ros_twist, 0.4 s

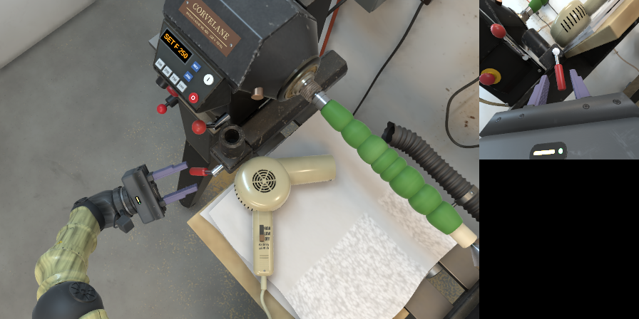R 562 178 897, 38 -91 15, -75 -40 -52, 42. Camera 338 53 1782, 29 2 -96, 5 -100 -1

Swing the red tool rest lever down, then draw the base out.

twist: {linear: {x: -0.037, y: 0.100, z: 0.035}, angular: {x: 0.00, y: 0.00, z: 0.00}}
gripper: {position: 0.042}
